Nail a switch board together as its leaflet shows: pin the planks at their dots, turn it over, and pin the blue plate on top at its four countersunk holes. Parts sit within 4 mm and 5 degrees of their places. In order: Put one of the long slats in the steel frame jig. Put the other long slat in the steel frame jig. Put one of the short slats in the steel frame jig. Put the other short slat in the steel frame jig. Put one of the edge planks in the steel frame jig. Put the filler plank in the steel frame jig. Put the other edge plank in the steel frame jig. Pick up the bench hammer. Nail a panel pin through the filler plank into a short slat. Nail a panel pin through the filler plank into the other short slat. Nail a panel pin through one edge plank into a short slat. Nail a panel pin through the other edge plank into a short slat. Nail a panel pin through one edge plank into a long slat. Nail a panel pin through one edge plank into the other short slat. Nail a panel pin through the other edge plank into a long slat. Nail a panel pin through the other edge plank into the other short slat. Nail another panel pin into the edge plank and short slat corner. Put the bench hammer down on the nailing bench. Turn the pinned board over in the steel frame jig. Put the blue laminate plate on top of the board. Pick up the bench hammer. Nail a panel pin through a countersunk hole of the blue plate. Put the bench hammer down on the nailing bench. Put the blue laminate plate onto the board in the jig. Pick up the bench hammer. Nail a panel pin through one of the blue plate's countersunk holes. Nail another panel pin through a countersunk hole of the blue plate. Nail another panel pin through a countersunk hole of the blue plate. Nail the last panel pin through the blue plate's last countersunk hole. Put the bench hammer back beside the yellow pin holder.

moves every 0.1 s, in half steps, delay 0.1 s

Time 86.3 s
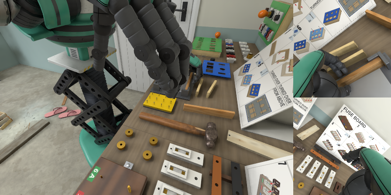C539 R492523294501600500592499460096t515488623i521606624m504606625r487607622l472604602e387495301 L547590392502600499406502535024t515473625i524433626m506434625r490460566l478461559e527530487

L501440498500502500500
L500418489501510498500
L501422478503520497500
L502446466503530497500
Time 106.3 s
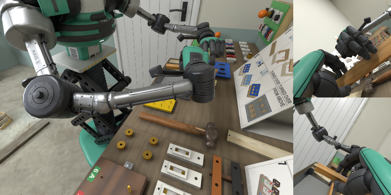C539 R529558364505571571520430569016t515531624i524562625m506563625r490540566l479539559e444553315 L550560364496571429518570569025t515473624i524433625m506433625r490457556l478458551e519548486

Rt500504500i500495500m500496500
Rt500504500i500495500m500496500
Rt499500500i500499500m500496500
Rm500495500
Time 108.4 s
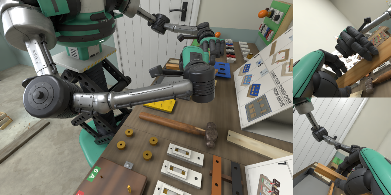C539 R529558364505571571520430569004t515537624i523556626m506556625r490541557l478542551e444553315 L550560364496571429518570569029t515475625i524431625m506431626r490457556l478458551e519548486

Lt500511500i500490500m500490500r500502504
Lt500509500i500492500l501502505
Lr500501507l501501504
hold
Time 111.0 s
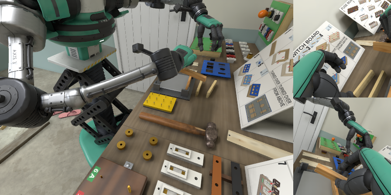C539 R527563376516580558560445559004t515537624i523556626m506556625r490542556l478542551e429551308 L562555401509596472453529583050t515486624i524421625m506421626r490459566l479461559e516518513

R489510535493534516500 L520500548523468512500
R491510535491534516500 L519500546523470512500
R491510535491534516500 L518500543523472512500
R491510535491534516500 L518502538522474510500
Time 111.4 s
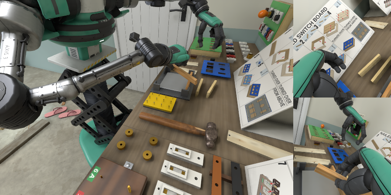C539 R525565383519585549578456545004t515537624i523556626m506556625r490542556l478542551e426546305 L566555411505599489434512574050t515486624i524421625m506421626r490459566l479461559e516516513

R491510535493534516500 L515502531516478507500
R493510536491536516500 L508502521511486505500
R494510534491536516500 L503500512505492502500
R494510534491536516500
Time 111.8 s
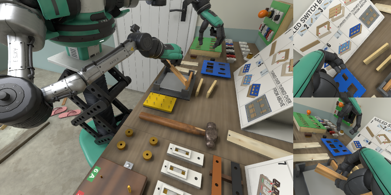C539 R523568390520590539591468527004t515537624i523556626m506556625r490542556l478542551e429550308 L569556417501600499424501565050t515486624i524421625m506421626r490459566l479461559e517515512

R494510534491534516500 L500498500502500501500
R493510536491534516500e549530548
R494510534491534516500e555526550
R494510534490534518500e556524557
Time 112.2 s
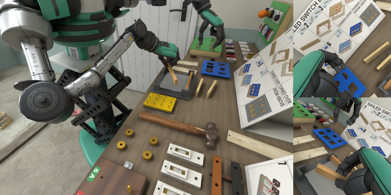C539 R522570396518594530598479505004t515537624i523556626m506556625r490542556l478542551e437558316 L569556417500600500423500564050t515486624i524421625m506421626r490459566l479461559e518515511

R493512536490534518500e558522562
R493510536491534516500
R494512534491534516500
R494512534490534518500
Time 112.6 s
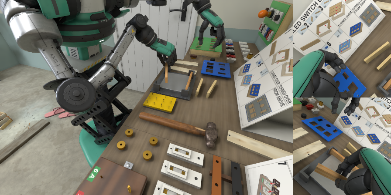C539 R521573403513597521598490482004t515537624i523556626m506556625r490542556l478542551e448562328 L569556417500600500423500564050t515486624i524421625m506421626r490459566l479461559e518515511

R495514533491532516500
R494516528492528514500
R496522520494518508500
R497526512496510505500
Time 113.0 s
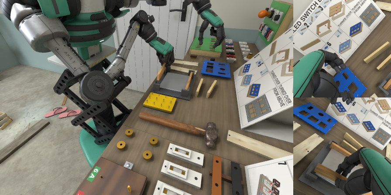C539 R519576409506599513593499462004t515537624i523556626m506556625r490542556l478542551e456564342 L569556417500600500423500564050t515486624i524421625m506421626r490459566l479461559e518515511

R498520504
hold
hold
hold
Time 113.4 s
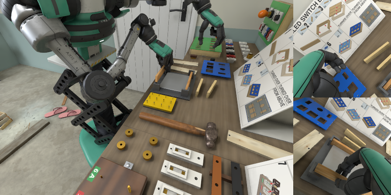C539 R519579410506599512592500460004t515537624i523556626m506556625r490542556l478542551e457565344 L569556417500600500424500564050t515486624i524421625m506421626r490459566l479461559e518515511

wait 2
R503498497499500502500
R507500494498502504500
R506504496
R502510501
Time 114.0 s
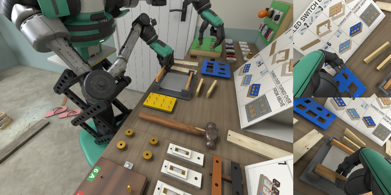C539 R520579409504599511591501459004t515537624i523556626m506556625r490542556l478542551e457565345 L569556417500600500423500564050t515486624i524421625m506421626r490459566l479461559e518515511

R502510505
R502506505
R500508504505500498500
R497512501508500497500
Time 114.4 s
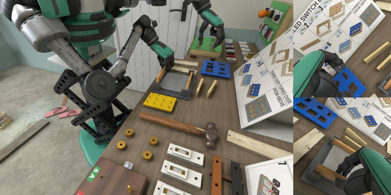C539 R520581410504599511591501459004t515537624i523556626m506556625r490542556l478542551e457565345 L569556417500600500423500564050t515486624i524421625m506421626r490459566l479461559e518515511

R494518499
R493522501503500499500
R496524500e491502492
R498522499
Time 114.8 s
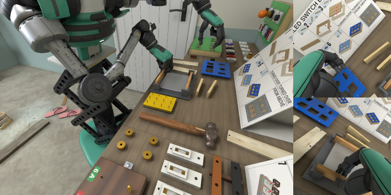C539 R520585410506599515591501459004t515537624i523556626m506557625r490542556l478542551e454567344 L569556417500600500423500564050t515486624i524421625m506421626r490459566l479461559e518515511

R498518499
R500516500
R500510500
hold
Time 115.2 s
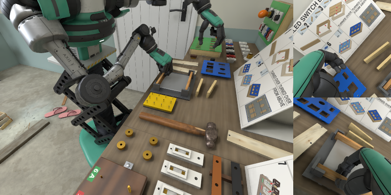C539 R520589410505599515591501459004t515537624i523556626m506557625r490542556l478542551e453567343 L569556417500600500423500564050t515486624i524421625m506421626r490459566l479461559e518515511

hold
Rt503515494i499490496m499494497r500501499
Rt501505499i500497499m500498499r500501500
Rt500499500i500501500m500501500r500499500
Rt500499500i499501500r500499500
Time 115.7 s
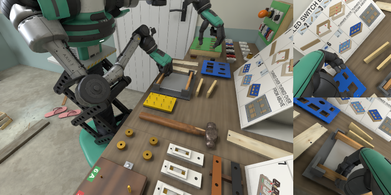C539 R520589410506599515591501459007t515535625i524557626m506557625r490542556l478542551e452568343 L569556417500600500424500564050t515486624i524421625m506421626r490459566l479461559e518515511

Rt500499500i499502500m500502500
Rt500498500i499502500m500502500
Rt500495500i500507500m500506500r500500502l500499501
Rt500493499i500508499m500507500r500499504l500500503
Rt500495500i501506500l500499504
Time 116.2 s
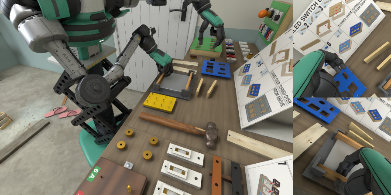C539 R520589410506599515591501459015t515531625i523562626m506562625r490541557l478541552e452568343 L569556417500600500423500564050t515486624i524421625m506421626r490459566l479461559e518515511

Ri501503500r500499506l501497504
Rl501498504
Rr500500504l501499504
Rr500500502
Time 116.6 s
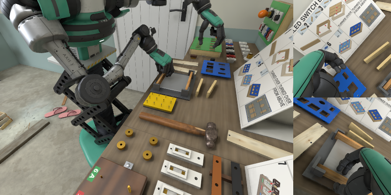C539 R520589410506599515591501459024t515527625i524566626m506566625r490540564l479539557e452568343 L569556417500600500423500564050t515486624i524421625m506421626r490459566l479461559e518515511

Rr500500502
Rl500500501
hold
R500486500 Lt500494500i500506500m500506500
R500462500 Lt500490500i500510500
R502432495 Lt500495500i500505500m500506500
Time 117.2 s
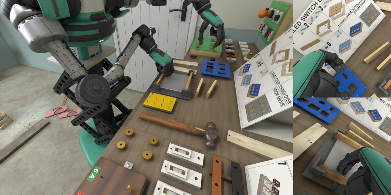C539 R520588410505599515591501459024t515527625i524567626m506566625r490540566l479539560e453567343 L569556417500600500423500564048t515485625i524422625m506422626r490459566l479461559e518515511

R504412486498498499500e534476502 Lt500496500i500505500m500506500
R507414464498494499500e534460471 Li499501500m500502499
R509436434496490500500e516454437 Lt501489498i499506499m500505498r500500498l500499499
R512462407495488502500e488462418 L500504489t500499500i499500500m500501500r499500500l500499501
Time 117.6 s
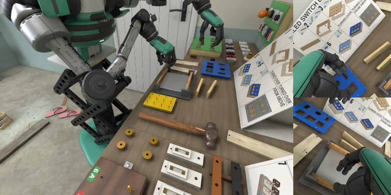C539 R520573407506599515592500461024t515527625i524567626m506566625r490540566l479539560e458563342 L569556417500600500423500564033t515478625i524430625m506430625r490459566l479461559e518515511

R512478394495486502500e464472419 L500514470500498500500t501492498i500504499m500505499r500500499l500499500
R512488392495486502500e451478422 L502528446500496500500t499503501i501499501m500499501r500500501l500500501
R512490392494486499500 L502538426500496500500
R510492393493484501500 L502544416500494500500
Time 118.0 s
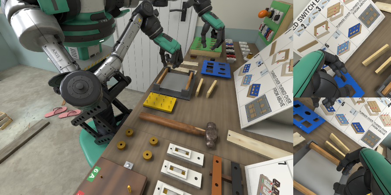C539 R522567387504599511595500469024t515527625i524567626m506566625r490540566l479539560e453556325 L569558412500600500423500563024t516472623i523433625m506433624r490459566l478460559e520516507

R503492392493484501500 L501546413500494500500t500502500i500499500
R493490392495484502500 L501546413498494499500e528518421
R481490394496484500500e423476447 L501548413499494497500
R474488395494484499500 L501548422
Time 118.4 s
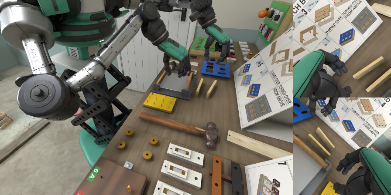C539 R523565365502600507598500480024t515527625i524567626m506566625r490540566l479539560e440551312 L570568395500600500420499560030t515476624i524431626m506431625r490460566l478461560e527520492

R469492397493484501500 L500554439501496498500
R469490401493484501500 L503550464
R471490411495486502500 L500544485498498499500
R476492426496488500500 L501528498
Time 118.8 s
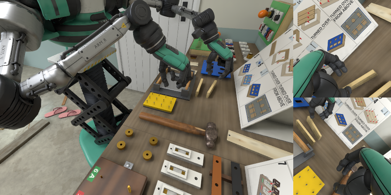C539 R517563344501600503600499492024t515527625i524567626m506566625r490540566l479539560e423544303 L570578382500600501419500558030t515476624i524431626m506431625r490460566l478461560e529525479

R483494444497492501500 L499514502
R488496467497494501500
R496498485 L500500500
hold
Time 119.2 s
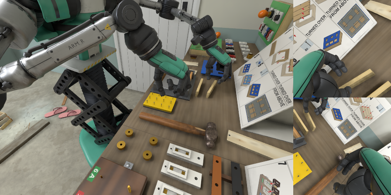C539 R513562332501600501600499498024t515527625i524567626m506566625r490540566l479539560e414538299 L570582381501600500419501558030t515476624i524431626m506431625r490460566l478461560e529527479

hold
hold
L500520500
L500542500
L499552502
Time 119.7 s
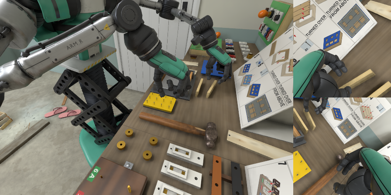C539 R513562331501600500600499499024t515527625i524567626m506566625r490540566l479539560e413538299 L570583381501600500419501558030t515476624i524431626m506431625r490460566l478461560e529527479

L500542500e498510495
L500526500
hold
hold
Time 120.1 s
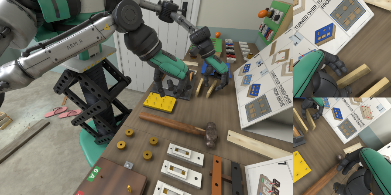C539 R513562331500600500600500499024t515527625i524567626m506566625r490540566l479539560e414538299 L570592381501600500419500558030t515476624i524431626m506431625r490460566l478461560e528530478

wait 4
L499498502
hold
hold
L500500500
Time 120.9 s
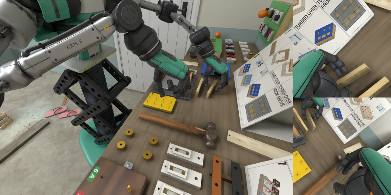C539 R513562331501600500600499499024t515527625i524567626m506566625r490540566l479539560e414538299 L570592381501600500419501558030t515476624i524431626m506431625r490460566l478461560e528530478

hold
Lt500497500i500503500m500503500
Lt500495500i500506500m500505500
Lt500495500m500505500
Lt500496500i500506500m500505500
Lt500496500i500506500m500505500
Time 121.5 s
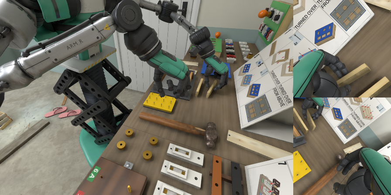C539 R513562331501600500600499499024t515527625i524567626m506566625r490540566l479539560e414538299 L570592381501600500419501558020t515471624i524436626m506436625r490460566l478461560e528530478

Lt500496500i500506500m500505500
Lt500496500i500506500m500505500
Lt500496500i500506500m500505500
Lt500496500i500506500m500505500
